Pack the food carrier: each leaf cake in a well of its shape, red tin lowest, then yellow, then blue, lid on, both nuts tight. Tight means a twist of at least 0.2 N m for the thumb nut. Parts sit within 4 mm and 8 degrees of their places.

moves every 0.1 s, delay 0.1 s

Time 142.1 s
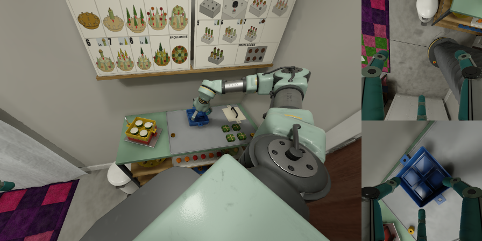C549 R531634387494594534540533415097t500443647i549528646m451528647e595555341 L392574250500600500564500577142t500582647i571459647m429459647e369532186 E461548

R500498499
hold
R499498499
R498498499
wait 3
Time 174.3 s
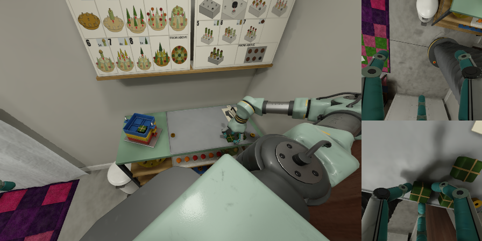C549 R578649352500600500599500490047t500470647i527516647m471517647e623558308 L392574251500600500564500577142t500582647i571459647m429459647e369532186 E461548

Rt500504498i494496497m508496497
Rt500508497i489493496m511493496
hold
Rm510495497
hold
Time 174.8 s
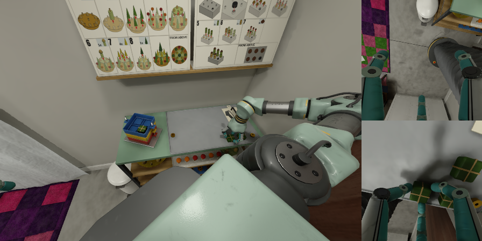C549 R578649352500600500599500490045t500470646i527515646m473515646e623558308 L392574251500600500564500577142t500582647i571459647m429459647e369532186 E461548

hold
R496491499e500502500
R490484500500498500500e499501502
R472478502501493501500e493500513
R453478504501489501500
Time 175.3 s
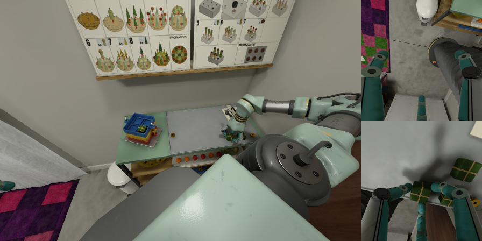C549 R576646352500600500600500491045t500470646i527515646m473515646e623558308 L392574250500600500564500577142t500582647i571459647m429459647e369532186 E461548

R439478506502485501500
R434479507502484500500
R433479507502484501500
R433479507502484501500
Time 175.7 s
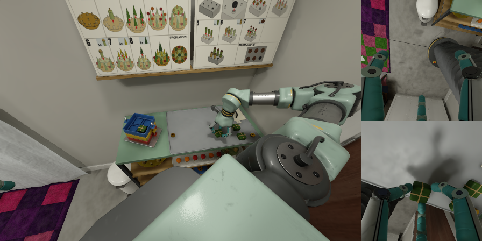C549 R555639355499600503600501508045t500470646i527515646m473515646e616556320 L392574251500600500564500577142t500582647i571459647m429459647e369532186 E461548

R433479506502484501500
R433479506502484501500
R433479506502484501500e445484544 Le500500502
R433479507502484501500
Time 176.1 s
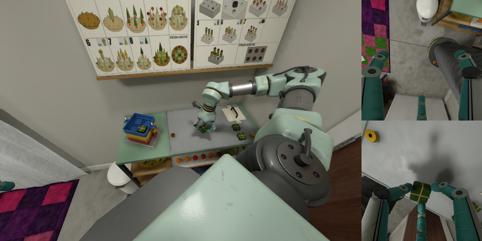C549 R532632357497600504596501528045t500470646i527515646m473515646e601553336 L392574250500600500564500577142t500582647i571459647m429459647e369532186 E461548

R433479507503484500500
R433479507503484500500
R433479506503484501500
R434479507503484501500
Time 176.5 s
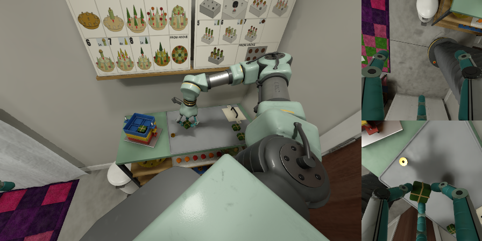C549 R509625360497600507589500546045t500470646i527515646m473515646e581547349 L393574250500600500564500577142t500582647i571459647m429459647e370532186 E461548

R434479507503484501500
R434479507503484500500
R433479507503484500500
R433480507503484500500
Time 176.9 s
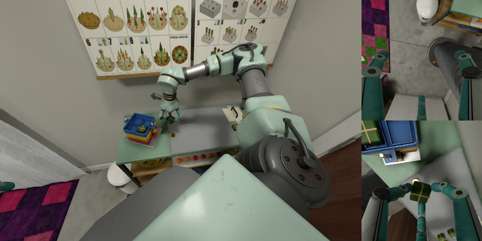C549 R485618363495599509578498562045t500470646i527515646m473515646e559542356 L393574250500600500564500577142t500582647i571459647m429459647e370532186 E461548

R432483507503484500500
R433487507503483500500
R435494507503484500500
R438499506503485500500
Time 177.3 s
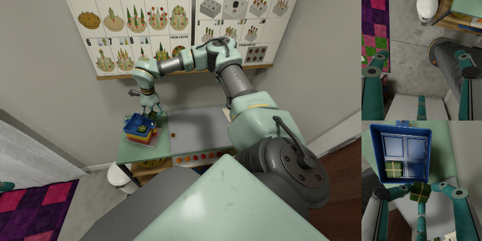C549 R462613366494599511565496576045t500470646i527515646m473515646e537538357 L393574250500600500564500577142t500582647i571459647m429459647e370532186 E461548

R447503505503487500500
R457504504503489500500
R471504503502492500500
R482503502
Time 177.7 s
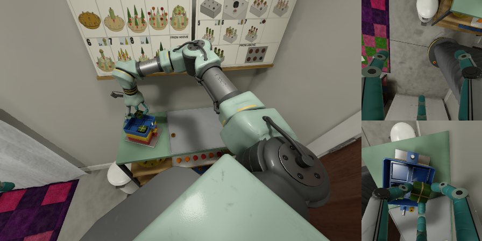C549 R443615368493599513552493585045t500470646i527515646m473515646e518539354 L393574250500600500564500577142t500582647i571459647m429459647e370532186 E461548

R492501501
R498500500501499501500
hold
hold
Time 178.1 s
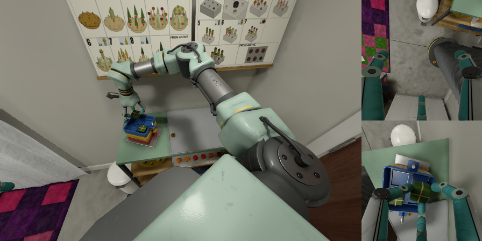C549 R440616368492599514550492586045t500470646i527515646m473515646e513541352 L393574250500600500564500577142t500582647i571459647m429459647e370532186 E461548

Ri490493496m510497497
hold
hold
R502499500
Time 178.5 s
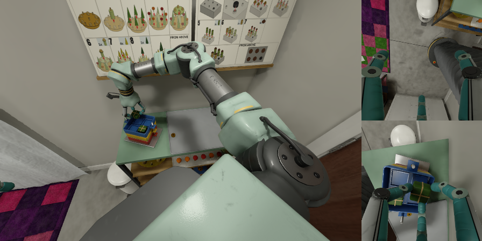C549 R440616368492599514550492587045t500470646i527515646m473516646e513541352 L393574250500600500564500577142t500582647i571459647m429459647e370532186 E461548

R503499500
hold
hold
hold
hold
